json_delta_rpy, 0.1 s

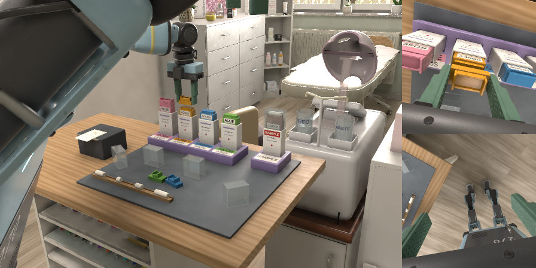R 431 33 506, 0 0 -100, 0 -100 0, 110. L 433 732 173, 1 0 -100, 73 -68 1, 49. Base. Camera 288 -479 534, 14 92 -37, 99 -17 -4

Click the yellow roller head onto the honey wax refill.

{"left": {"position": {"x": -0.9, "y": -0.1, "z": 0.1}, "grip": 0.36}}
